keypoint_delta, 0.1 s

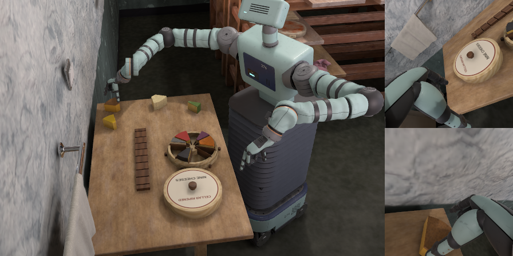R -399 1005 1506, -19 95 -24, -77 0 64, 55, tips 13 -7 104, 13 85 105, 5 36 62. L 186 902 936, 0 100 0, 89 0 46, 55, tips 13 6 104, 13 -85 105, 6 -37 62. Base. Camera 1098, -1 62 78, 100 2 0

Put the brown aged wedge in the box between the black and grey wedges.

R500509499503500498496499504t500500500i500500500m500500500 L500500500505500502497500498t500501500i500500500m500500500 B500500500
